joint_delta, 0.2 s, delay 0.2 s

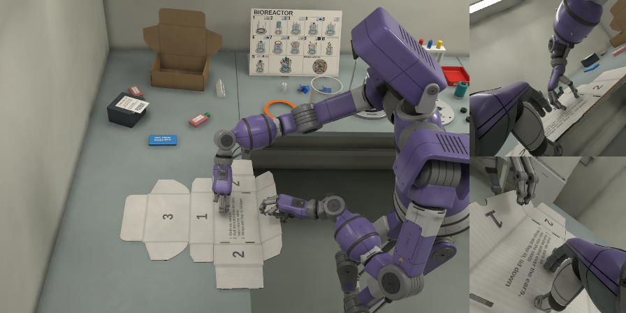R joints 69 16 -40 47 73 -74 -77, 564 -100 819, 1 -3 -100, 8 100 -3, 51, tips 15 14 124, 23 78 126, 6 82 126, -10 40 66. L joints 28 30 -61 119 -40 -53 68, 413 -1 866, 53 -16 -83, -79 24 -56, 56, tips 15 -8 124, 24 -80 125, 6 -79 125, -10 -40 66. Torso joints 479. Base. Camera 624 1122 2137, -5 -74 -67, -100 3 4

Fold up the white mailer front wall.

R500489488477483514500509t500500500i499516499m501501501r499500500 L592486522463612505456481t501489500i500500499m500500500r499500500 B500500500
